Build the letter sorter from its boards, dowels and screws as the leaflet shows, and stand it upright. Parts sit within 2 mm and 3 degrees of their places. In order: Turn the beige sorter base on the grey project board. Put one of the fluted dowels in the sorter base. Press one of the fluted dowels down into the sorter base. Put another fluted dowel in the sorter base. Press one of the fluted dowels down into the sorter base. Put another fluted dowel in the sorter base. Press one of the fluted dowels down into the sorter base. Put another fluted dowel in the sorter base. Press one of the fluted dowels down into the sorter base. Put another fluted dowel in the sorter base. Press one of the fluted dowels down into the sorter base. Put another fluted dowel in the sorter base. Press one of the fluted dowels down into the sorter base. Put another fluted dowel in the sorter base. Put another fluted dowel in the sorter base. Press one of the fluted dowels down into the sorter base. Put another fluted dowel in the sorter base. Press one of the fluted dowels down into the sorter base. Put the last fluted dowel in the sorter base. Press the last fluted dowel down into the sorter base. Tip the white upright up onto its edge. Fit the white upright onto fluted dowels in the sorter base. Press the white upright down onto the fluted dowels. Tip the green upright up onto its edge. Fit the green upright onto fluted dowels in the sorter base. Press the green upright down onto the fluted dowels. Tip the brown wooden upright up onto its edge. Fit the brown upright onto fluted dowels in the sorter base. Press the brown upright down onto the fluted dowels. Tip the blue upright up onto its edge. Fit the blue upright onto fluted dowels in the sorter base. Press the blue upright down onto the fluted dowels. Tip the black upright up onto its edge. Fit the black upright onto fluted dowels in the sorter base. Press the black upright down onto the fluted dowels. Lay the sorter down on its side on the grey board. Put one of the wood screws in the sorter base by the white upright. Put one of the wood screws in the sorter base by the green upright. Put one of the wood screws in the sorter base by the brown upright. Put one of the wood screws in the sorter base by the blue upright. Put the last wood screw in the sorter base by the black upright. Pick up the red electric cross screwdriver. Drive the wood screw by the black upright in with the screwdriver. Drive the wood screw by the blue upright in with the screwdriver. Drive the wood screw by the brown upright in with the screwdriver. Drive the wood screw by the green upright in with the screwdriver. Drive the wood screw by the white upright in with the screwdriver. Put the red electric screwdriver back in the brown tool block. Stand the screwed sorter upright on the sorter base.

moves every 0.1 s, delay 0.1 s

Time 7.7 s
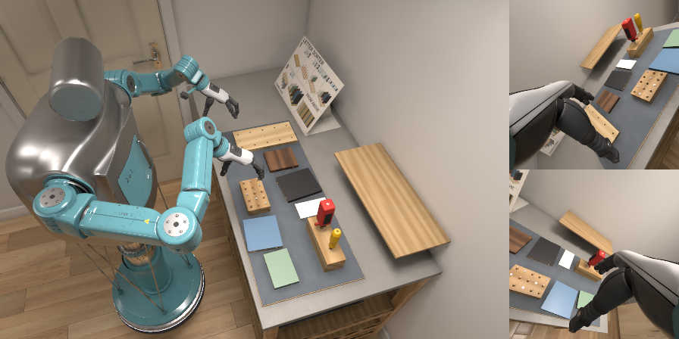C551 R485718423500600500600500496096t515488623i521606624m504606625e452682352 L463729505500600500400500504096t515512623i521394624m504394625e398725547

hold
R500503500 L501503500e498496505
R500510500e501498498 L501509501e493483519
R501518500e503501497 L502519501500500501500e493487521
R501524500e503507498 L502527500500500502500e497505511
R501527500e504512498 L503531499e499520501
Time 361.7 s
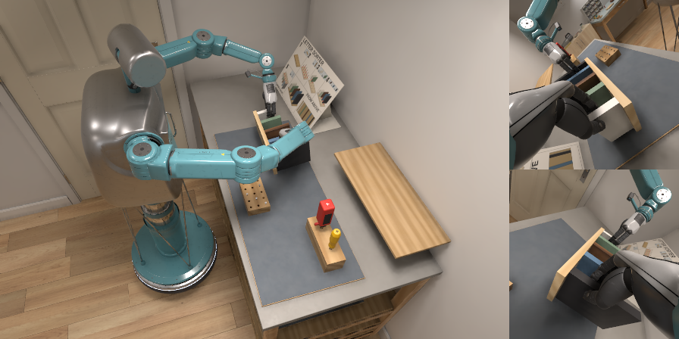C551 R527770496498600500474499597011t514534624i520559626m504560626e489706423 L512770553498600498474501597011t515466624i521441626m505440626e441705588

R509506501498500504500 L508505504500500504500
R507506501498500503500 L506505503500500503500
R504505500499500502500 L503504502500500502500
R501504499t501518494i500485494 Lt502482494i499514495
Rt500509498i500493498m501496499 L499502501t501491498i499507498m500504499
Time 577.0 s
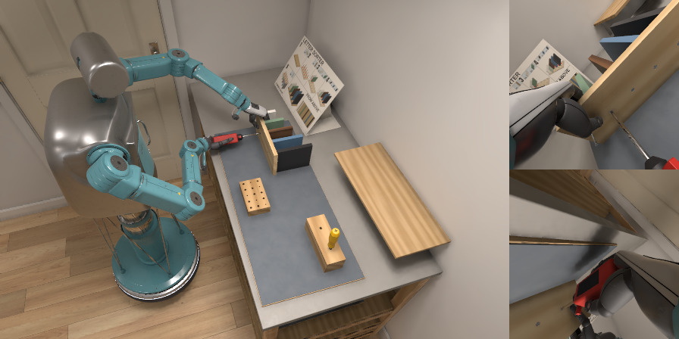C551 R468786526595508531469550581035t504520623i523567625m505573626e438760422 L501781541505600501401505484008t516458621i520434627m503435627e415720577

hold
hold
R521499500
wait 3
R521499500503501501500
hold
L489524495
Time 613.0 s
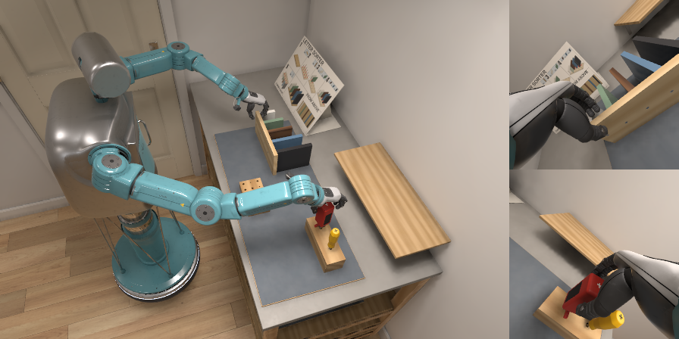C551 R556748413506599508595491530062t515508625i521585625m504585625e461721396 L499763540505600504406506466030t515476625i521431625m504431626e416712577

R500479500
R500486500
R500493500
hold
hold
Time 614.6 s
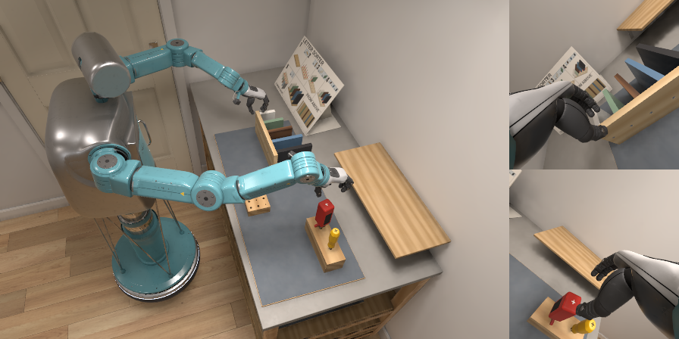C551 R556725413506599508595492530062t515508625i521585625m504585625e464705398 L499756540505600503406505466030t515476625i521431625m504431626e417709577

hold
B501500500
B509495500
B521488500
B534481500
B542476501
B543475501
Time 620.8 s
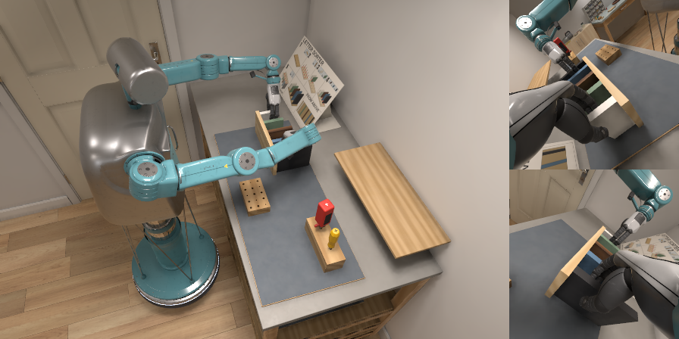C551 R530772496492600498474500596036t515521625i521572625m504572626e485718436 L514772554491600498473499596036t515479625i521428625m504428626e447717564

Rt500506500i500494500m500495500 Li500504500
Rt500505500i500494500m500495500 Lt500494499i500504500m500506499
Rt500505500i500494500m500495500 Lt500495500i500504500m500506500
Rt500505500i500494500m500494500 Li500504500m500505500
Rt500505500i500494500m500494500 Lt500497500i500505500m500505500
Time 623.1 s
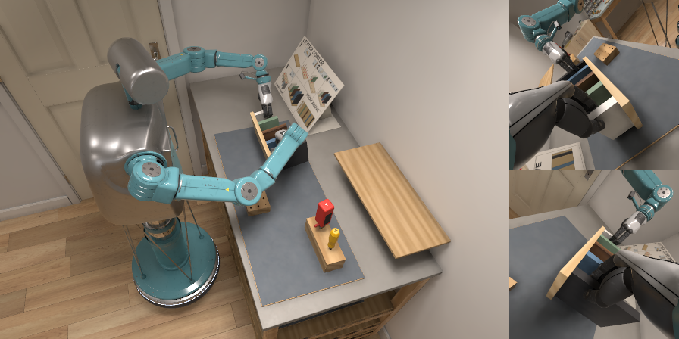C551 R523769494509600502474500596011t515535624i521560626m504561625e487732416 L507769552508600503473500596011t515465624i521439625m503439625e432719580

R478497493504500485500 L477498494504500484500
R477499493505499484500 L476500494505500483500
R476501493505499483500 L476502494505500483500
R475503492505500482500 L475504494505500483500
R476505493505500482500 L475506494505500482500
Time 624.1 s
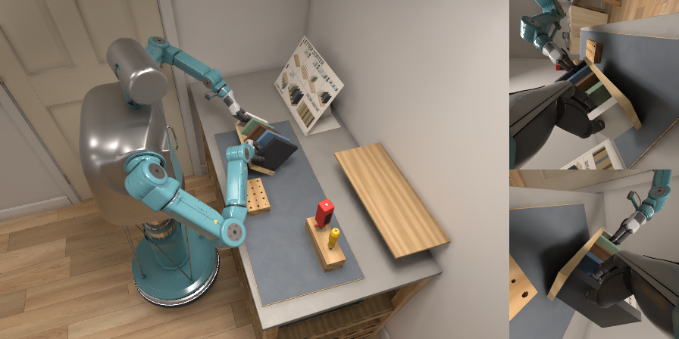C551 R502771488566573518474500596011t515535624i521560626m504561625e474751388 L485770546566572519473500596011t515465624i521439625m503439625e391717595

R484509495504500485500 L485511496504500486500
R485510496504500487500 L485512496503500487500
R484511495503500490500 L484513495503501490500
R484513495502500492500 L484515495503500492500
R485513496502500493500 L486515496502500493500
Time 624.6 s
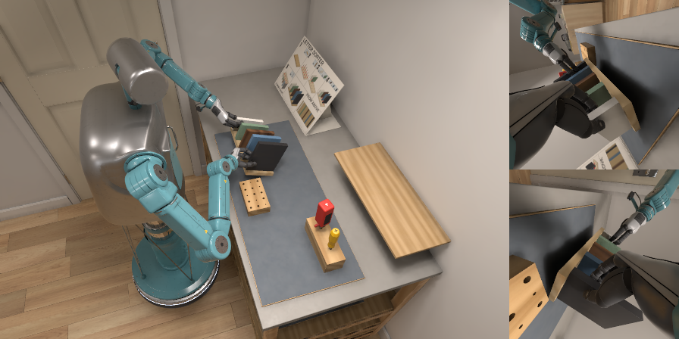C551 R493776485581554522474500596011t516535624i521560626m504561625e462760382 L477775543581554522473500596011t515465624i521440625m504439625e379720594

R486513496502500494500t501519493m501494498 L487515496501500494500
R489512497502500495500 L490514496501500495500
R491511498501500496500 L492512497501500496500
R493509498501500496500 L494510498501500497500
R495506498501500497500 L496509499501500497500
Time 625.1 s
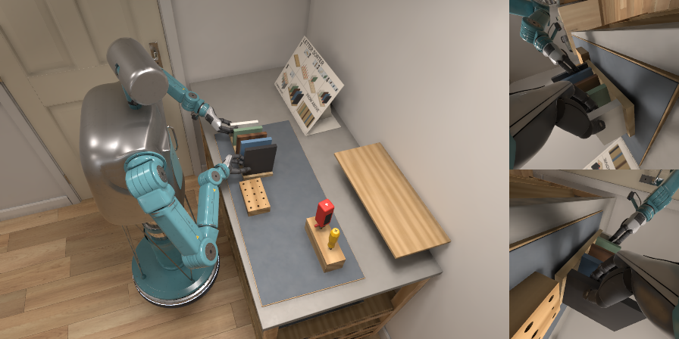C551 R488782484586545524474500596011t516535624i521560626m505560624e451765378 L471782542586545524473500596011t515465624i521440625m504440625e370730590

R496505499 L497507499
R497504499500500499500 L498505499500499499500
hold
L500502500500500500500
hold
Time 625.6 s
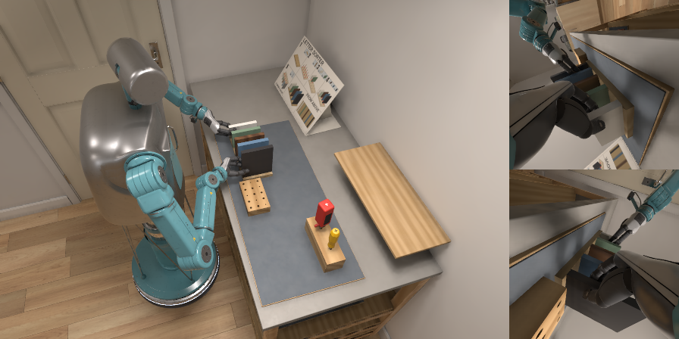C551 R486784483587542524473500596011t516535624i521560626m505560624e448767377 L470784541587542524473500596011t515465624i521440625m503440625e365734587

hold
Rt500512496i500491497m500497499 Lt501488496i500507498m501504499
Rt500502500i500498500m500499500 Lt500498500i500501500m500501500
Rt500499500i500501500m500501500 Lt500501500i500499500m500499500
R500501500t500499500i500501500m500501500 Lt500501500i500499500m500499500
Rt500499500i500502500m500502500 Lt501501500i500498500m500498500
Rt500498500i500502500m500503500 Lt501502500i500497500m500497500
Rt500492499i500507499m500508500 Lt501508500i500492500m500493500
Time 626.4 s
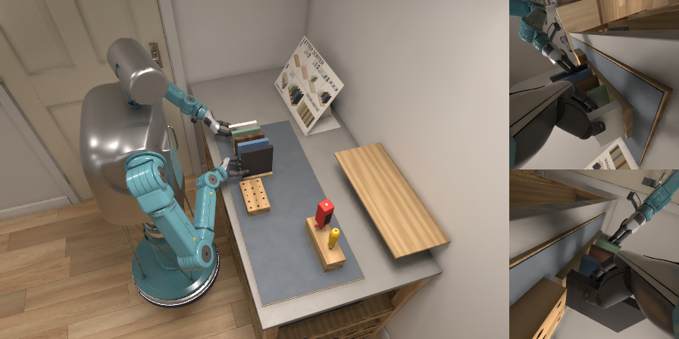C551 R486784483587542524473500596015t516532625i521562626m505562625e448767377 L470785541587542524473500596015t515468624i521438625m504438625e366735587

Rt500489499i500510499m500509500 Lt500510500i500491500m500491500
Rt500492500i500508500
Rm499503500
Rm499503501 Lm500497500
Rm499503501 Lm501496500
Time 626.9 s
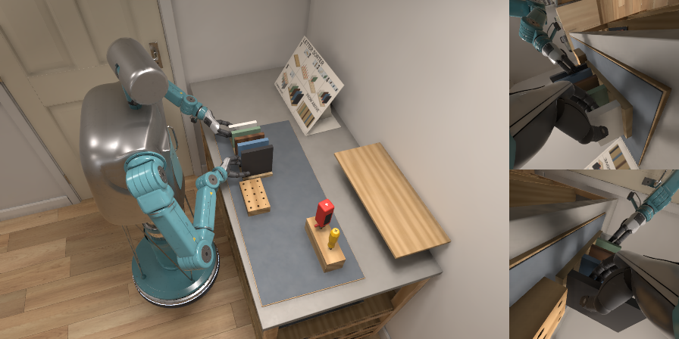C551 R486785483587543524473500596035t515522624i521572626m504570625e448767377 L470785542587542524473500596034t515478624i521428625m504430625e365735587

Rm499504501 Lm501496501
Lm501495501
R500498501 L500498499
R499495501500500501500 L499495499500500502500m500496501
R498490500499500503500m500504500 L498490498499500505500m499496501
R497484500498500507500 L498485497497500508500
R498480500498501510500 L499484498496500511500m499497500
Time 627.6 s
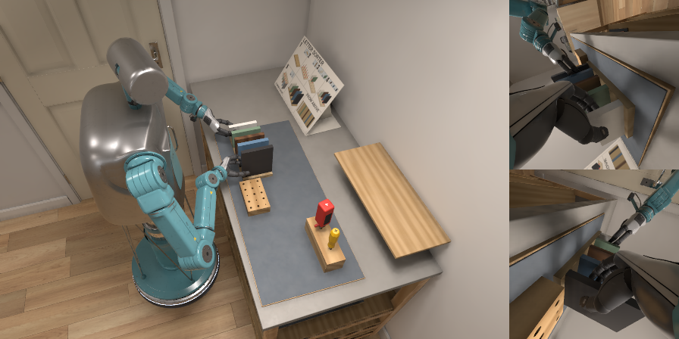C551 R486783483586544524473500596036t515522624i521573626m504572625e449766377 L470783541586545524473500596036t515478624i521428625m505428626e367730589

R499476500497501511500 L500486500496500514500
R500475501497500512500 L501487501496500515500
R501475501496500513500m500501501 L501489502496499516500m500499500
R501475502496500514500 L501491501496499516500m500502500
R501473502496500515500 L501491501495500516500
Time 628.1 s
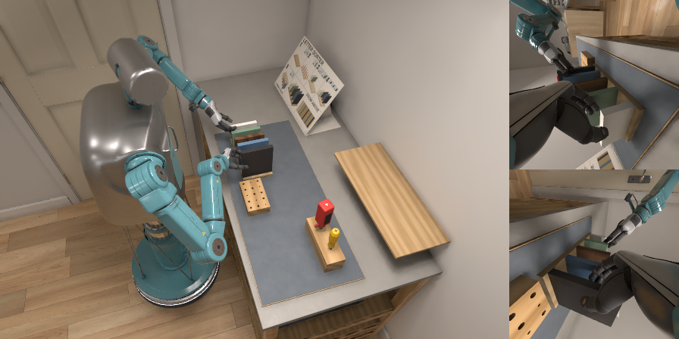C551 R485772483576562521473500596036t515522624i521573626m504573625e460762382 L469776541572566520473500596037t515478624i521428625m504425626e377715595

R502471502496500516500 L502490501495500517500m500502500
R503470501495501516500m500500499 L502488502495500518500
R503469501495501517500m500498499 L501487504495500518500
R503469498495500516500 L499483510495500514500
R504469493496500514500 L496479519496500509500
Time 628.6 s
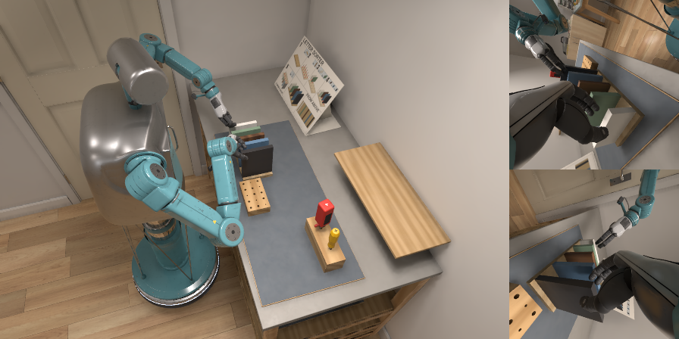C551 R485758483555582515474500597036t515522624i521573626m504573625e474753392 L469772542549586514473499596036t515478624i521428625m504427626e382714596

R505470486497500510500 L494478523498500505500
R506472480498500506500 L494482520
R506477479499500503500 L497488513500500501500
R505484482 L498495506
R504491488500500501500 L500499502
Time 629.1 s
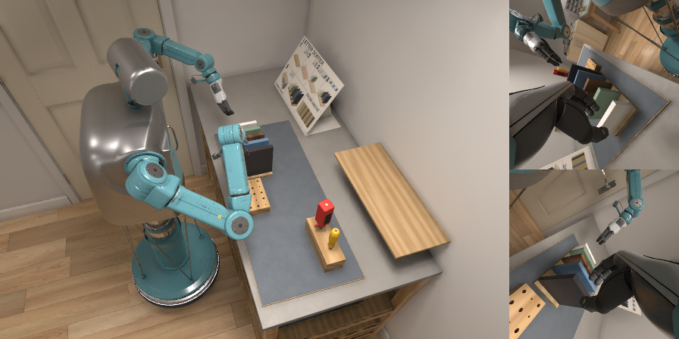C551 R487743475541590511473500596036t515522624i521573626m504572625e481743392 L466762551541591511474500597036t515478624i521428625m504428626e378708596

R502496495
R501499499
hold
hold
hold
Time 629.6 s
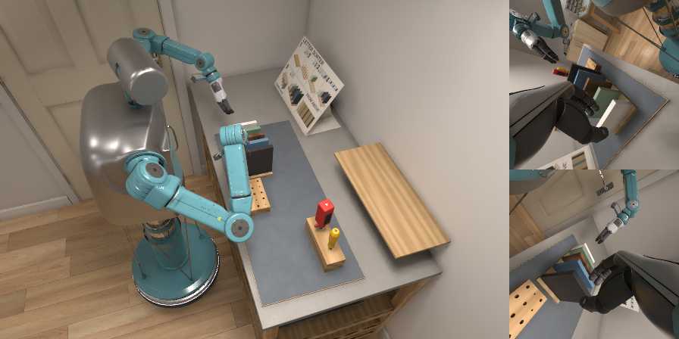C551 R488741472540591511473500596036t515522624i521573626m504572625e482741390 L466762552540591511474500596036t515478624i521428625m504428626e378707596

hold
hold
hold
hold
hold
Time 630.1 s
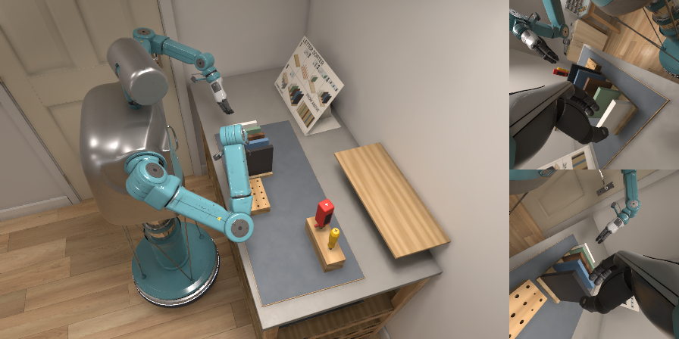C551 R488741472540591511473500596036t515522624i521573626m504572625e482741390 L466762552540591511474500596036t515478624i521428625m504428626e378707596

done
